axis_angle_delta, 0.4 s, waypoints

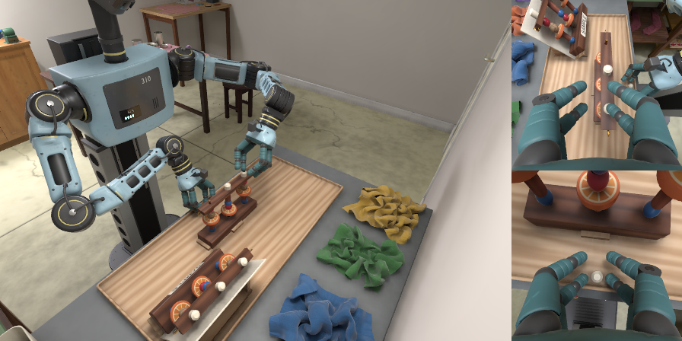R 387 -20 34, 51 6 -86, 12 -99 0, 25, tips 19 -20 131, 19 21 131, -19 21 131, -19 -21 131. L 503 53 195, -1 -67 -74, -100 1 0, 27, tips 19 22 131, 19 -21 131, -19 -21 131, -19 22 130. Base. Camera 911 -486 736, -45 64 -63, 81 59 2

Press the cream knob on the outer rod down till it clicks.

right position: 0.3 0.0 -0.1; rotation: 0.29 0.09 0.95 0.8; thumb: 0.0 0.0 0.0; index: 0.0 0.1 0.0; middle: 0.0 0.0 0.0; ring: 0.0 -0.1 0.0
left position: 0.3 0.0 -1.2; rotation: 0.44 -0.38 0.82 0.4; gripper: 2.7; thumb: 0.0 0.0 0.0; index: 0.0 0.1 0.0; middle: 0.0 0.0 0.0; ring: 0.0 -0.1 0.2
base: 0.0 0.0 -0.1
